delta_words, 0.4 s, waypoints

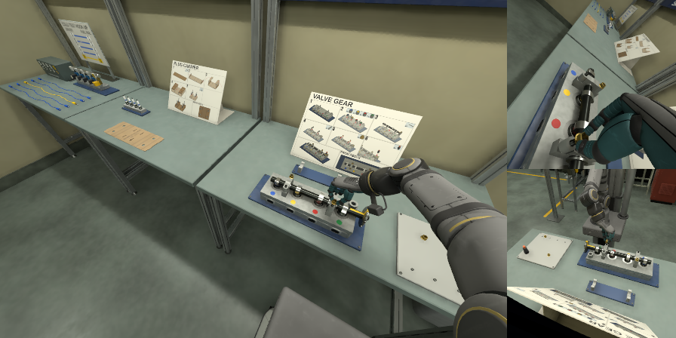R 255 472 334, 0 100 0, -63 0 78, 2, tips 13 29 104, 13 50 105, 5 38 53. Base. Camera 596, 0 71 71, 100 0 0

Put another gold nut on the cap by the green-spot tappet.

R left 1 down 2 tipaway 0 close 2t502511497i502490497m500500500
